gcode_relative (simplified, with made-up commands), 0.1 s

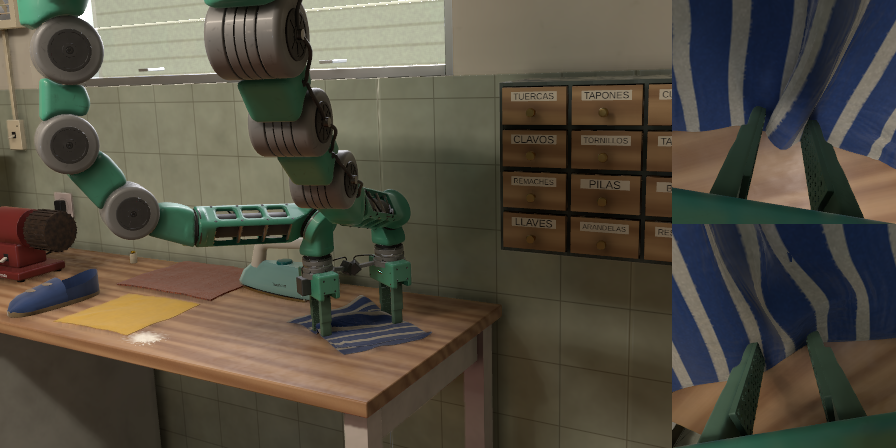R 550 -51 3, 0 0 -100, 45 90 0, 40. L 402 25 3, 1 -1 -100, -45 -89 0, 34. Base. Camera -844 -1056 579, 76 62 -20, 63 -78 -5

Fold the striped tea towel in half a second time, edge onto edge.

T1 G91 G1 X1.4 Y-1.6 Z0.8 A0.0 B0.0 C0.0 S40.2
T2 G91 G1 X0.0 Y0.0 Z0.0 A0.0 B0.0 C0.0 S34.4
